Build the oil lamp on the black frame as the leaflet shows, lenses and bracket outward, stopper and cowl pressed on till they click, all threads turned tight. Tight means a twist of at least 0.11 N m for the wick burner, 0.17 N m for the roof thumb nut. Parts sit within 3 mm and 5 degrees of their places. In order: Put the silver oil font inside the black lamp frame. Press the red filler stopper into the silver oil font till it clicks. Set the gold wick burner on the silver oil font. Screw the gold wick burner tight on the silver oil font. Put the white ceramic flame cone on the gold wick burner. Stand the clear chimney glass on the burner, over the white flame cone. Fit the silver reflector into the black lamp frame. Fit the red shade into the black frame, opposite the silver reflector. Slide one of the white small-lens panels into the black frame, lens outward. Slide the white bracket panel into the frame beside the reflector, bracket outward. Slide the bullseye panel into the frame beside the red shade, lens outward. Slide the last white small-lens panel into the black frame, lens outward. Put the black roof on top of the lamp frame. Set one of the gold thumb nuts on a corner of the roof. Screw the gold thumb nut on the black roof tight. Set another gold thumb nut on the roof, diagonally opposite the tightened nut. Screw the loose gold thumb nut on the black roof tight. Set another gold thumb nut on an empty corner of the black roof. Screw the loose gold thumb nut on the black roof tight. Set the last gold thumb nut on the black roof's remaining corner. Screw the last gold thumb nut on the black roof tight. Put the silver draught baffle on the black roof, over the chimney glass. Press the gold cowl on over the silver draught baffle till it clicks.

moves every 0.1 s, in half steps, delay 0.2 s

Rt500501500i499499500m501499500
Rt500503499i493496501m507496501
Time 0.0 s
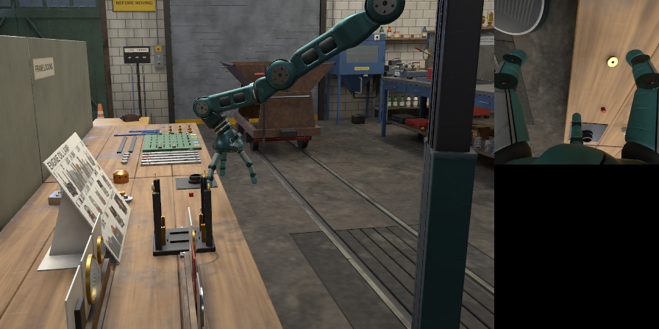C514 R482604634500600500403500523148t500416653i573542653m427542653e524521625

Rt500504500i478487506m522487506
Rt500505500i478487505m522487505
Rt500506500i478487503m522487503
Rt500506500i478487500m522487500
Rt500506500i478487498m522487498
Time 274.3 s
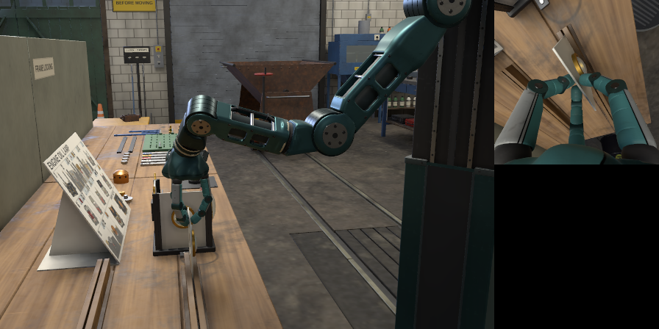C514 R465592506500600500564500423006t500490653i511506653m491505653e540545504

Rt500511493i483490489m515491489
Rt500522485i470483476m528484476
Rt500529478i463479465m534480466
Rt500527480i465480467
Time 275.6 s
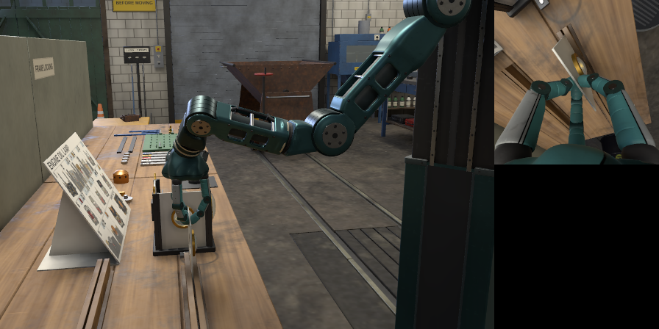C514 R464592506500600500564500423000t500494651i509505652m495503651e540545504

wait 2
R502466501
R508434501
R530430500
R558450502
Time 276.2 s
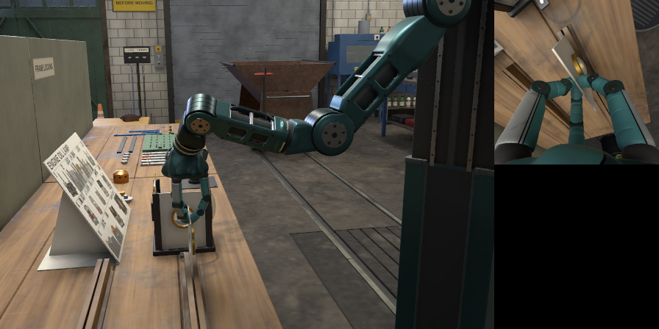C514 R465587506500600500564500423000t500494651i509505652m495503651e539544504

R589474502
R607490501
R607498501
R589500502
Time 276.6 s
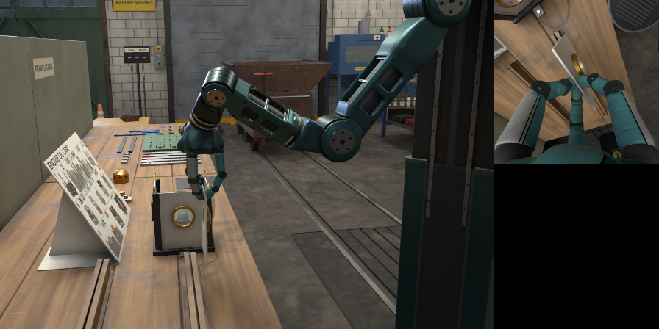C514 R482578507499600500564500423000t500494651i509505652m495503651e551553505

R551502503
hold
hold
hold
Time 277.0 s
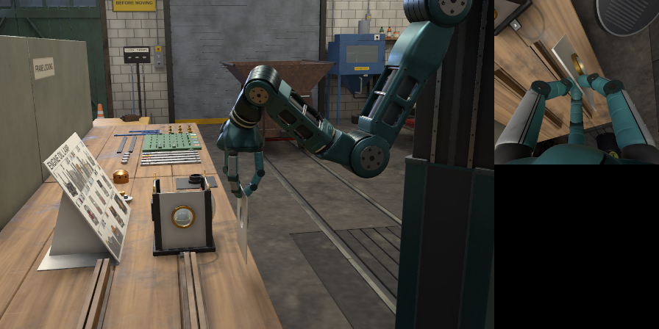C514 R495578508499600500564500423000t500494651i509505652m495503651e559557506

hold
R503498499
hold
R503500499
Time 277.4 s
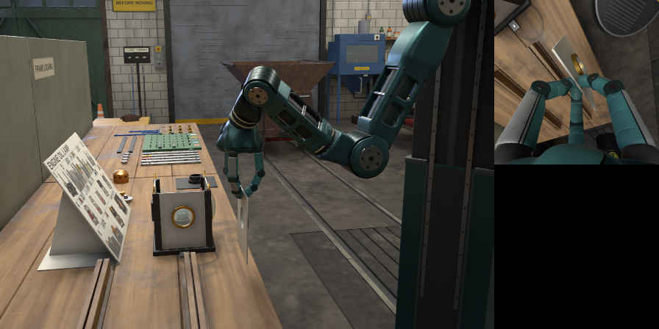C514 R494578508500600500564500423000t500494651i509505652m495503651e559557506

hold
hold
hold
hold
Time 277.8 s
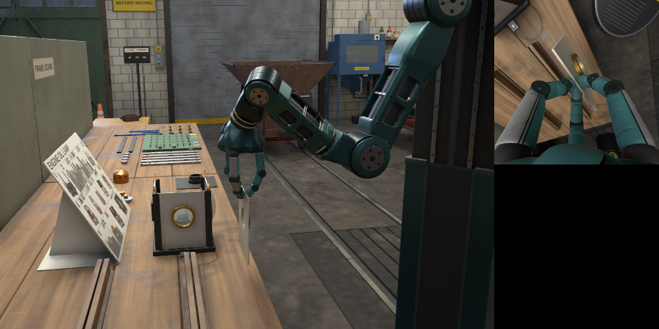C514 R495578508500600500564500423000t500494651i509505652m495503651e559557506

B500500499
B500500495
B500500488
B500500482
B500500476
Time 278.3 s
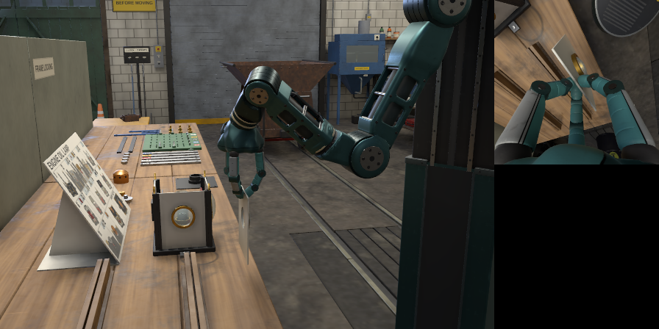C514 R494578509500600500563500422000t500494651i509505652m495503651e559557506

B500500471
B500500465
R502498501500502500500 B500500460
B500500455
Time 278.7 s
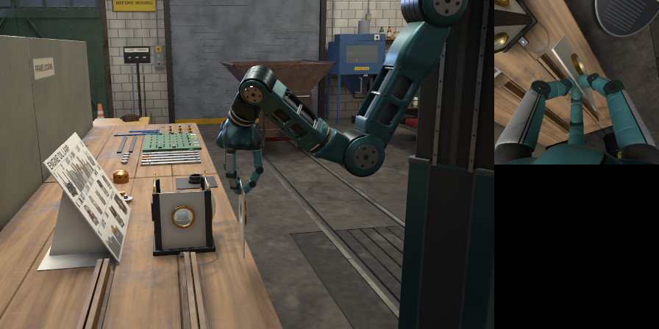C514 R493578520500600500556500417000t500494651i509505652m495503651e557557511

B500500450
B500500445
R499500502 B500500441
B500500437
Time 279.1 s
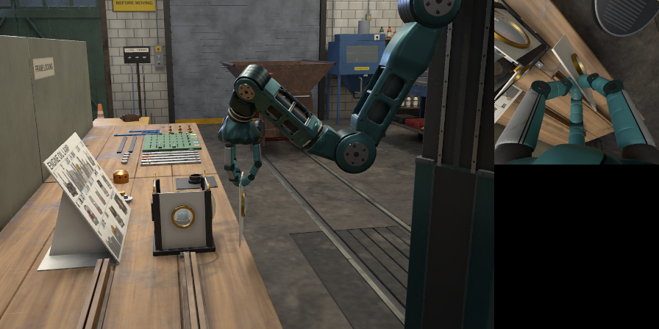C514 R493578537500600500542500409000t500494651i509505652m495503651e555557519

B500500433
R502498501 B500500430
B500500427
B500500424
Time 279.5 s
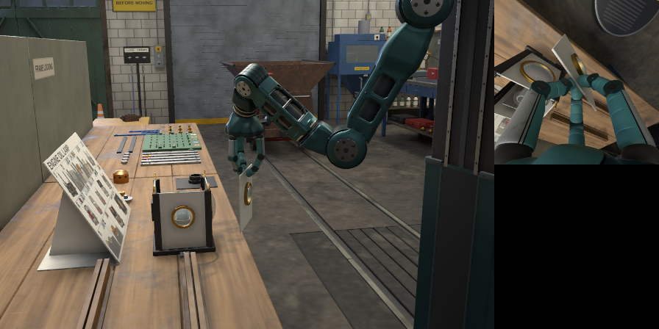C514 R499578564500600500520500402000t500494651i509505652m495503651e555557530

B500500421
B500500419
B500500417
B500500416
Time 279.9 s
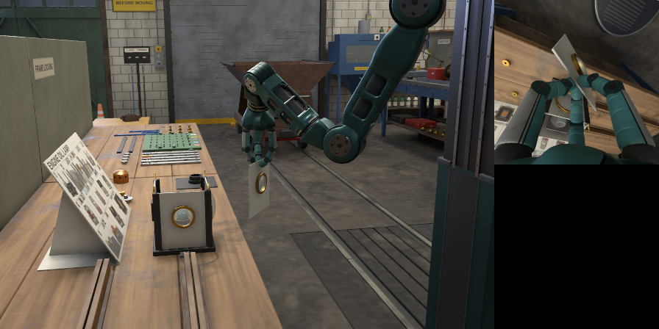C514 R509578586500600500499500400000t500494651i509505652m495503651e557557543

B500500415
B500500415
B500500415
B500500416
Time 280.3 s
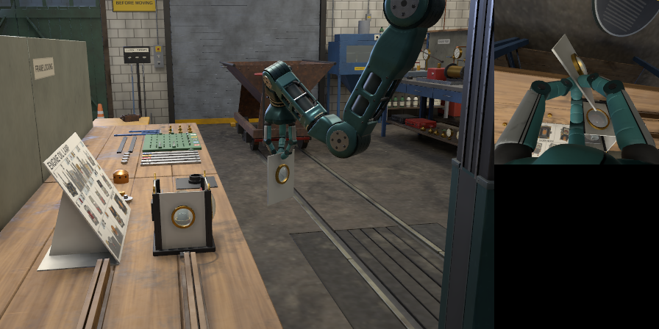C514 R527578610500600500473500404000t500494651i509505652m495503651e563557556

B500500417
B500500418
B500500420
B500500422
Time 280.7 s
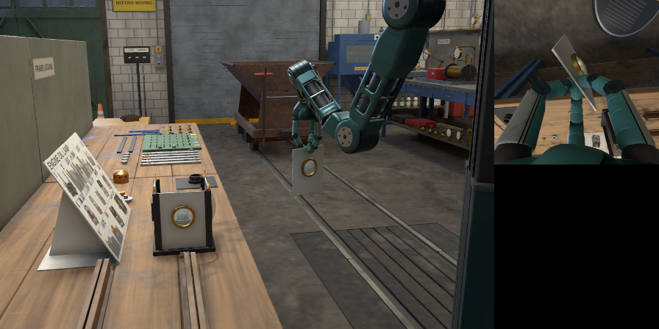C514 R551578628500600500450500414000t500494651i509505652m495503651e571557567

B500500424
B500500427
B500500431
B500500434
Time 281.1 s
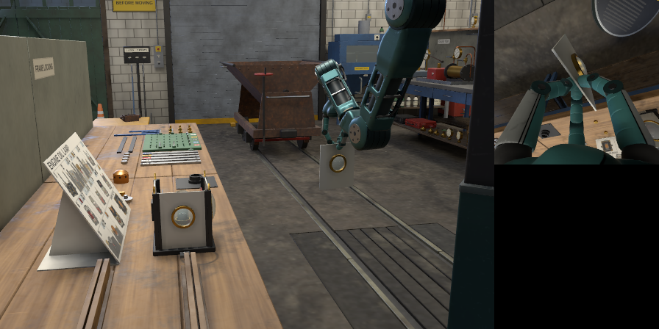C514 R576578639500600500431500428000t500494651i509505652m495503651e581557574

B500500438
B500500443
B500500448
R498498499 B500500452
